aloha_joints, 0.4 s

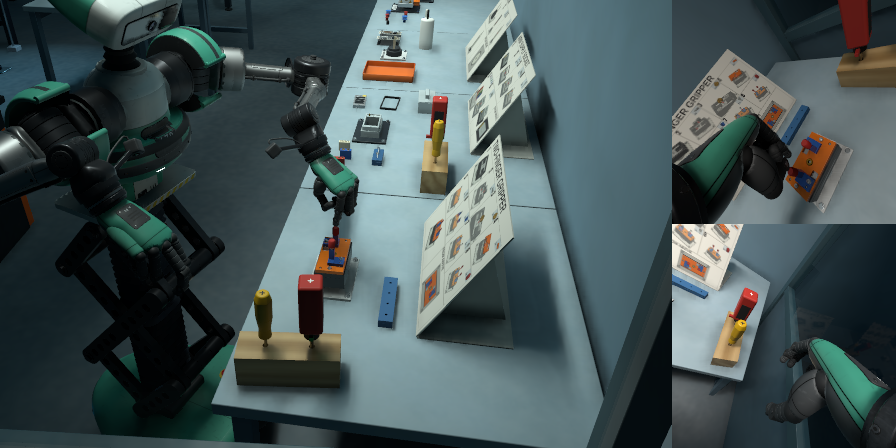R joints 137 101 -110 127 -99 80 -153, 398 -376 276, 0 0 -100, 100 1 0, 65, tips 15 6 124, 23 87 126, 6 87 125, -10 40 66, -21 39 59. L joints 81 43 -79 115 51 -76 60, 491 59 156, 0 0 -100, -97 24 -1, 0, tips 21 -45 80, 16 -52 126, 6 -44 74, -10 -40 66, -22 -39 60. Torso joints 297. Base. Camera 975 -943 883, -36 75 -55, 90 43 0
[1.418, 0.749, -1.382, 2.014, 0.883, -1.322, 1.045, 0.00, 0.021, -0.045, 0.080, 0.016, -0.052, 0.126, 0.006, -0.044, 0.074, -0.010, -0.040, 0.066, -0.022, -0.039, 0.060, 2.396, 1.761, -1.918, 2.218, -1.730, 1.392, -2.675, 0.68, 0.015, 0.006, 0.124, 0.023, 0.087, 0.126, 0.006, 0.087, 0.125, -0.010, 0.040, 0.066, -0.021, 0.039, 0.059, 0.297, 0.000, 0.000, 0.000]

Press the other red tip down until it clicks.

[1.434, 0.641, -1.403, 1.944, 0.864, -1.340, 1.079, 0.00, 0.021, -0.045, 0.081, 0.018, -0.048, 0.125, 0.006, -0.044, 0.074, -0.010, -0.041, 0.066, -0.022, -0.039, 0.060, 2.393, 1.763, -1.921, 2.221, -1.733, 1.389, -2.674, 0.68, 0.014, 0.006, 0.125, 0.023, 0.087, 0.126, 0.006, 0.088, 0.125, -0.010, 0.040, 0.066, -0.021, 0.039, 0.059, 0.298, 0.000, 0.000, 0.000]
